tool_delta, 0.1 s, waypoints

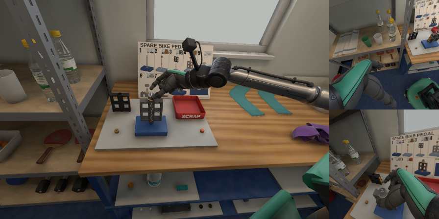R -21 253 410, -74 66 -12, -16 1 99, 30, tips 15 16 124, 14 80 126, 7 43 74, -10 40 66, -22 39 60. L -464 80 47, 40 91 -14, 33 -29 -90, 96, tips 15 12 123, 21 -106 124, 4 -106 125, -13 -107 122, -28 -104 102. Base. Head -28 32. Camera 1288, 4 63 78, 100 -7 0

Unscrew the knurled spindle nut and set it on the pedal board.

R491501508500500500489t500506500i500489500m500500500r500500500l500500499 L500501500500500500500 B500500500 E500502
